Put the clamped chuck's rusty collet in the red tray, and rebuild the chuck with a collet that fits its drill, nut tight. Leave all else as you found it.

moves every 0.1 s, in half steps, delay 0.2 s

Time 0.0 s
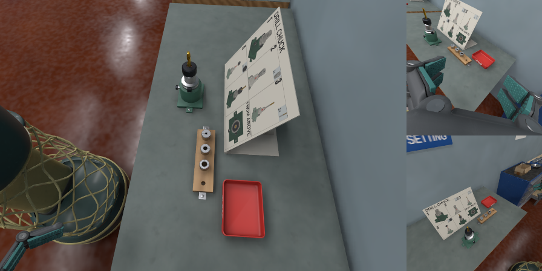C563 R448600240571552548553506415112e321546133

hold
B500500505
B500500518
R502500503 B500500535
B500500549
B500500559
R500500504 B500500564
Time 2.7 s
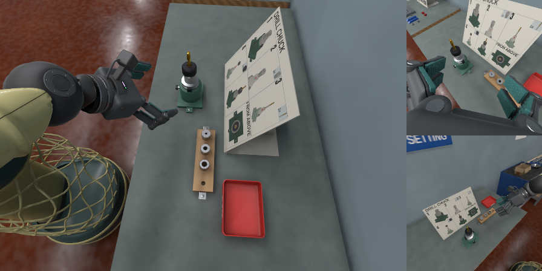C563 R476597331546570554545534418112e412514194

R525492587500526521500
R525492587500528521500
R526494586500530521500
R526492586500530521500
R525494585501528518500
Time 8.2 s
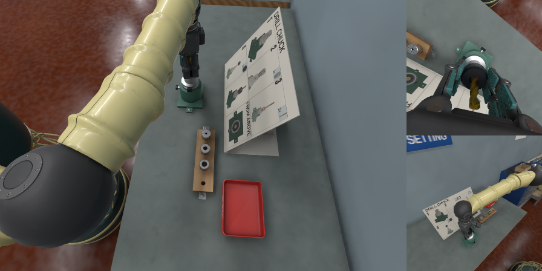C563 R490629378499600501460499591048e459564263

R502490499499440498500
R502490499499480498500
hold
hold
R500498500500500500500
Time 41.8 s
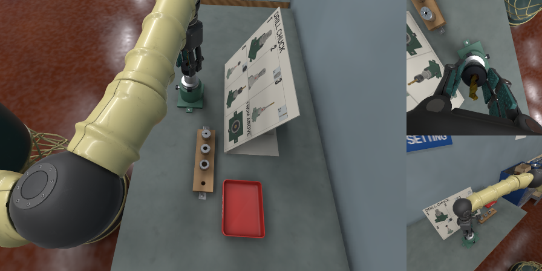C563 R490625378499600500427499569048e460567263

R497498499500500500500
hold
hold
hold
R500500500500512500500
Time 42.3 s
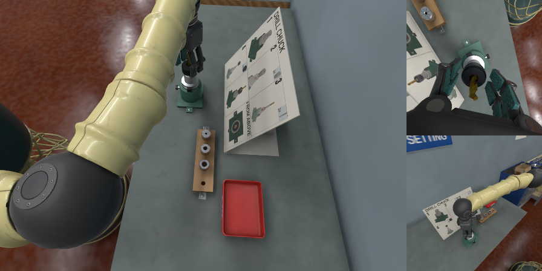C563 R490625378499600500427499569062e459567262

R500500500501528497500
R500500500501554497500
R498500501502584499500
R500502500501602502500
R500502500501604502500
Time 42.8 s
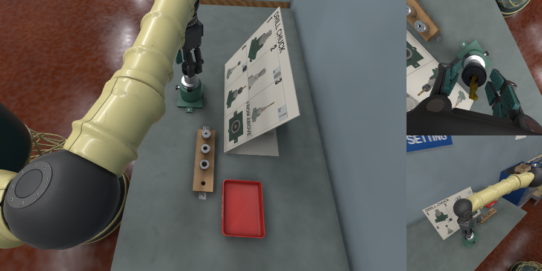C563 R490625378501600501460500592062e459565262

R501500502500604500500
R498500501500606500500
R498502501500606500500
R500502500502606499500e496484500
R500500500502604499500
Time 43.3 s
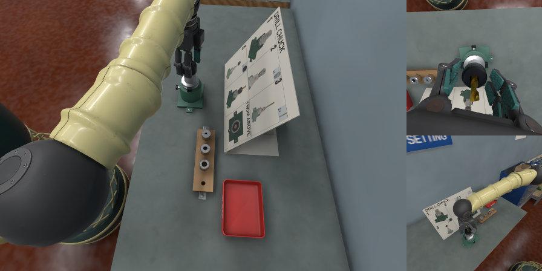C563 R490626378500600500563500578062e457559263

R499502498500604500500
R500500500500604500500
R499500503502604499500
R500502500502606499500
R499502498503604501500
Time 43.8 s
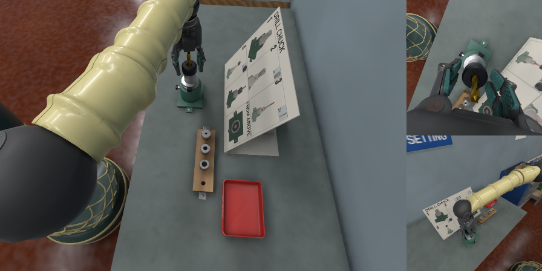C563 R490626378501600500600499500062e456553265

R500500500503604501500
R500500500500604500500
R500500500500606500500
R498502501500604500500
R500502500500604500500
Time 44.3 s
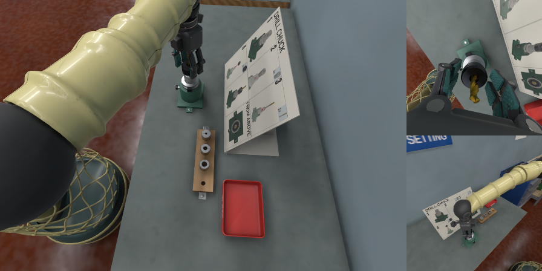C563 R490627377500600500546500411062e453545267

R500502500502604499500
R498500501502604499500
R498500501500606500500
R500500500500608500500
R500502500500576500500
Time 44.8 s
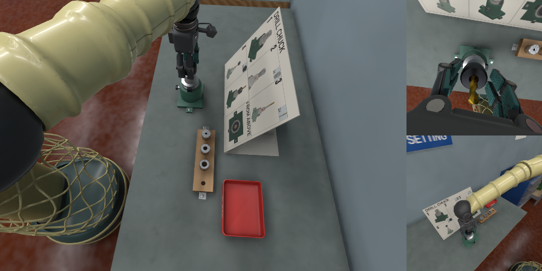C563 R490627378500600500460500408062e448536271

R500500500500532500500
hold
hold
hold
R500498500500500500460
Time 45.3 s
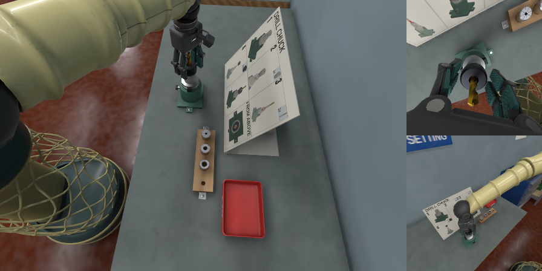C563 R490627377500600500431500428062e446532273

R500498500500500500460
R500498500500500500460
R500500500500498500460
R500500500500492500490
R500498500500454500490
R500498500500412500490
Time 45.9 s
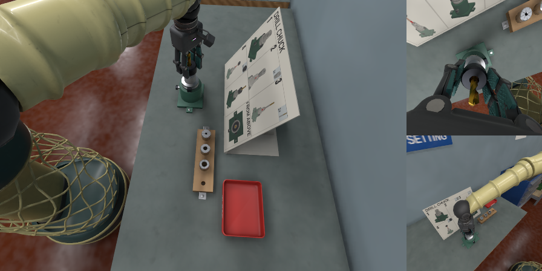C563 R491627378500600500432500427048e447533273

R500498500500392500500
R498498501500388500500
R500498500500386500500
R500498500500388500500
R500498500501390502500
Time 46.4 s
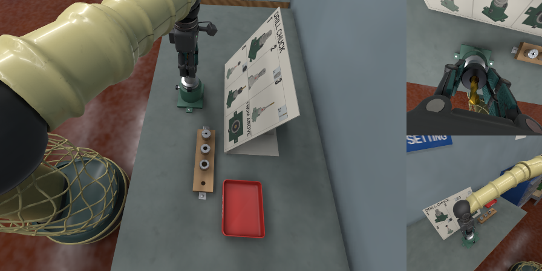C563 R490627378501600500517500401048e451541268

R500498500500390500500
R500498500500390500500
R500498500500390500500
R500498500500390500500
R500498500500390500500
